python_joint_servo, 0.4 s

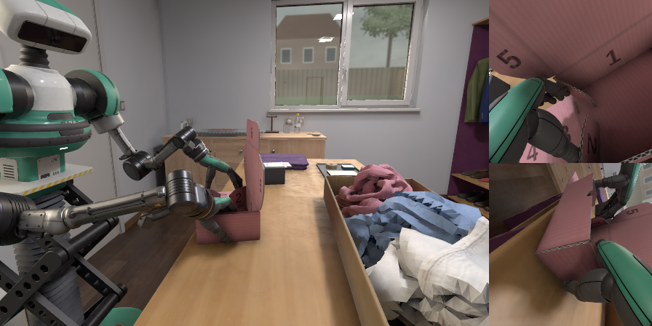R joints 38 19 -20 76 71 -74 -97, 586 -102 816, 44 21 -87, -19 97 14, 5, tips 14 47 124, 20 66 124, 4 68 124, -12 70 122, -27 72 109. L joints 25 16 -26 112 -1 -87 46, 528 128 847, 8 -8 -99, -96 -27 -5, 96, tips 11 9 124, 19 -103 125, 4 -103 125, -12 -104 122, -28 -102 103. Torso joints 245. Base. Camera 708 -685 1131, -13 97 -21, 99 13 -1
right.servo_j([0.670, 0.337, -0.344, 1.335, 1.246, -1.288, -1.697])
right.gripper.move(0.005)
right.move_thumb(0.014, 0.047, 0.124)
right.move_index(0.020, 0.066, 0.124)
right.move_middle(0.004, 0.068, 0.124)
right.move_ring(-0.012, 0.070, 0.122)
right.move_little(-0.027, 0.072, 0.109)
left.servo_j([0.428, 0.281, -0.460, 1.948, -0.026, -1.525, 0.800])
left.gripper.move(0.096)
left.move_thumb(0.011, 0.009, 0.124)
left.move_index(0.019, -0.103, 0.125)
left.move_middle(0.004, -0.103, 0.125)
left.move_ring(-0.012, -0.104, 0.122)
left.move_little(-0.028, -0.102, 0.103)
torso.move(0.245)
base.move(0.000, 0.000, 0.000)

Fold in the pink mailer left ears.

right.servo_j([0.646, 0.333, -0.347, 1.335, 1.236, -1.256, -1.732])
right.gripper.move(0.000)
right.move_thumb(0.018, 0.075, 0.109)
right.move_index(0.020, 0.058, 0.122)
right.move_middle(0.004, 0.065, 0.123)
right.move_ring(-0.012, 0.065, 0.121)
right.move_little(-0.027, 0.070, 0.109)
left.servo_j([0.523, 0.219, -0.557, 1.845, -0.061, -1.534, 0.870])
left.move_thumb(0.018, 0.010, 0.124)
left.move_index(0.021, -0.103, 0.125)
torso.move(0.244)
